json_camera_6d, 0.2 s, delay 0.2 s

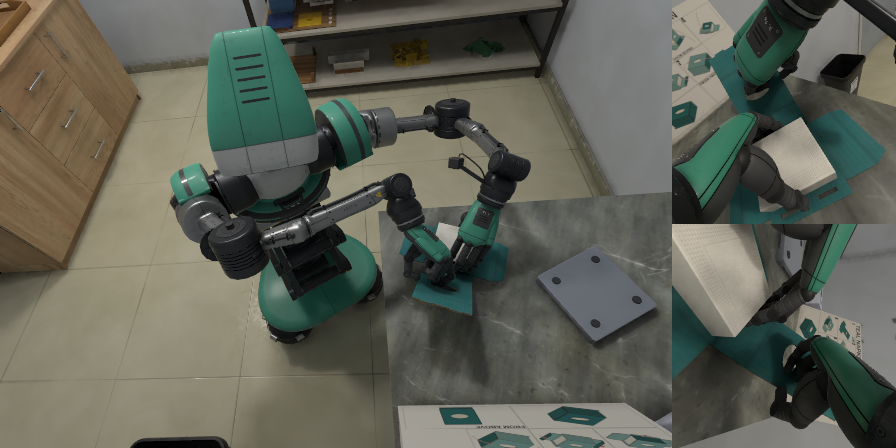R 189 132 805, -17 94 29, 93 25 -28, 12, tips 17 27 107, 17 65 108, 6 45 64, -10 43 57, -22 42 51. L 283 54 892, -10 51 86, 40 -77 50, 96, tips 15 11 123, 21 -101 125, 4 -99 125, -12 -97 122, -28 -100 105. Base. Camera 834, -12 -54 -83
{"right": {"position": [0.189, 0.132, 0.805], "rotation": [0.338, -0.221, 0.915, 0.926, 0.250, -0.282], "gripper": 0.012, "thumb": [0.017, 0.027, 0.107], "index": [0.017, 0.065, 0.108], "middle": [0.006, 0.045, 0.064], "ring": [-0.010, 0.043, 0.057], "little": [-0.022, 0.042, 0.051]}, "left": {"position": [0.283, 0.054, 0.892], "rotation": [-0.913, -0.387, 0.126, 0.396, -0.771, 0.499], "gripper": 0.096, "thumb": [0.015, 0.011, 0.123], "index": [0.021, -0.101, 0.125], "middle": [0.004, -0.099, 0.125], "ring": [-0.012, -0.097, 0.122], "little": [-0.028, -0.100, 0.105]}, "base": [0.000, 0.000, 0.000]}

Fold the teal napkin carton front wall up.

{"right": {"position": [0.189, 0.135, 0.807], "rotation": [0.342, -0.256, 0.904, 0.927, 0.250, -0.280], "gripper": 0.000, "thumb": [0.018, 0.035, 0.104], "index": [0.019, 0.057, 0.105], "middle": [0.006, 0.045, 0.064], "ring": [-0.010, 0.043, 0.056], "little": [-0.022, 0.042, 0.051]}, "left": {"position": [0.284, 0.055, 0.894], "rotation": [-0.913, -0.389, 0.125, 0.397, -0.773, 0.494], "gripper": 0.084, "thumb": [0.015, 0.008, 0.124], "index": [0.021, -0.098, 0.126], "middle": [0.004, -0.100, 0.125], "ring": [-0.012, -0.095, 0.122], "little": [-0.028, -0.099, 0.106]}, "base": [0.000, 0.000, 0.000]}
